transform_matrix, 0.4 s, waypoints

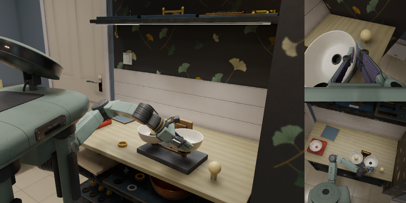R 435 -504 981, 31 -72 -62, -95 -20 -23, 6. Base. Camera -504 -594 1455, 93 24 -29, 26 -97 1
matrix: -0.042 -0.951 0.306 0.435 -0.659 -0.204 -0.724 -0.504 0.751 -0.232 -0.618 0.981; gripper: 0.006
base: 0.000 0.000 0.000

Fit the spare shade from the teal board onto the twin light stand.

matrix: -0.046 -0.949 0.311 0.435 -0.660 -0.204 -0.723 -0.504 0.750 -0.239 -0.617 0.971; gripper: 0.000
